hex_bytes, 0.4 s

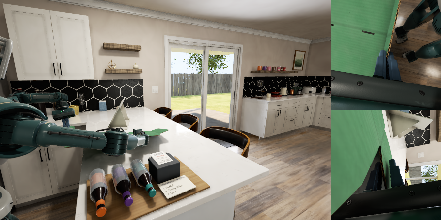R -213 382 979, -41 25 88, -5 -97 26, 16. L -585 285 866, 33 85 -41, -88 13 -45, 3. Base. Camera 466, 0 20 98, 100 1 0

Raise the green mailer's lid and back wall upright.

800800800800800800FF0800800800800800800FDB800800800
